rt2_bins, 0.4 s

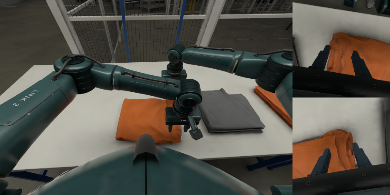R 538 -135 917, 0 -7 -100, -3 -100 7, 51. L 322 -129 915, 0 -7 -100, 4 100 -7, 51. Base. Head 0 48. Camera 108 0 1344, 67 0 -74, 0 -100 0

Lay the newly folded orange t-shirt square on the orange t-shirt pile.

0 125 167 140 112 128 128 126 135 167 141 111 129 128 126 128 128 128 128 128
